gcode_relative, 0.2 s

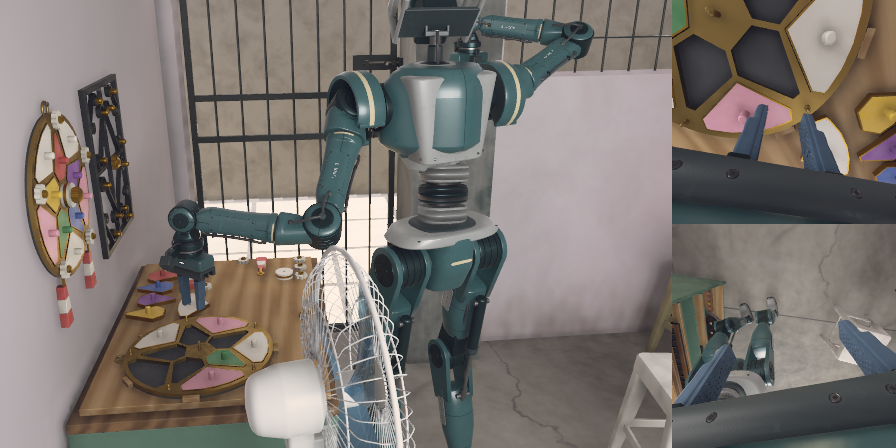R 285 -304 455, 0 0 -100, 0 -100 0, 110. L 29 645 88, 0 0 -100, 86 50 0, 34. Base. Camera -1289 934 753, 84 -42 -34, -45 -89 -1

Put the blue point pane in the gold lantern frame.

T2 G91 G1 X54.1 Y4.9 Z0.0 A0.0 B0.2 C5.1 S34.5
